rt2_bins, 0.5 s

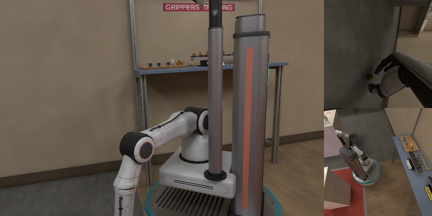R 425 340 44, 37 -70 -61, 86 50 -5, 21, tips 31 34 177, 30 97 178, 8 57 91, -14 54 84, -30 54 77. Base. Camera -241 1014 934, 41 -88 -21, -91 -41 -5

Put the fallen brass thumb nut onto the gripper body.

0 128 128 118 128 128 128 217 128 128 128 128 128 128 128 128 128 128 128 128 128 128 128 128 128 128
